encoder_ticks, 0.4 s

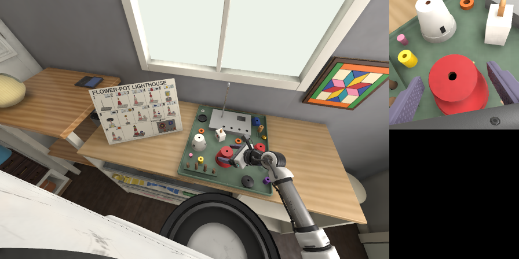R joints 98 61 -105 125 -90 57 -44, 630 -8 77, 32 69 -65, 91 -42 0, 86. Torso joints 671. Base. Camera 242 24 696, 60 20 -78, 32 -95 0
3163,2738,854,3470,1024,2695,1543,86,671,0,0,2048

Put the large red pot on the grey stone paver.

3163,2737,847,3466,1017,2691,1540,86,671,0,0,2048
